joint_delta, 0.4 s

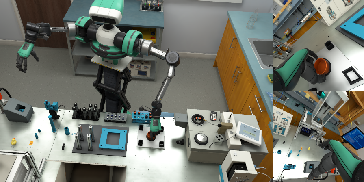R joints 103 39 -67 78 -109 93 -145, 573 -207 503, 0 0 -100, 100 0 0, 96, tips 15 -12 123, 21 106 124, 4 106 125, -13 107 122, -28 104 102. L joints 45 91 -83 96 43 -24 63, 389 547 41, 0 1 -100, -93 -37 0, 40, tips 15 -8 124, 16 -82 125, 7 -45 63, -10 -43 56, -22 -42 51. Torso joints 429. Base. Camera 1394 839 1468, -66 -28 -70, -43 90 4

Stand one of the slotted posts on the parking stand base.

R500500500501500500500500 L501503501503502498498504t500503500i500495500m500502509r501503506l501502508 B500500500
